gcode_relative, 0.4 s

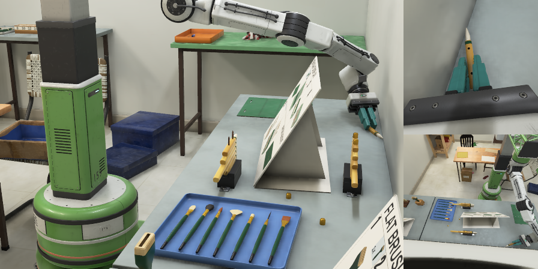R 958 68 820, 31 -76 -58, -93 -37 0, 13. Base. Camera 874 -1752 1373, -25 91 -32, 97 26 -1

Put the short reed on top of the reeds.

G91 G1 X-22.3 Y0.5 Z42.4 A-0.1 B0.5 C1.9 S0.0
